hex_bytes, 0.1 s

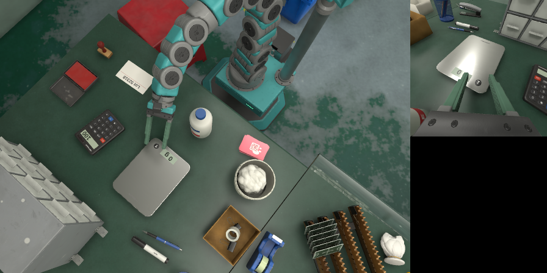R -161 1005 229, -21 62 -76, -96 0 27, 48. Camera 1060, 0 97 24, 100 0 0

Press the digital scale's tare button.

7EA800811800800800E6C
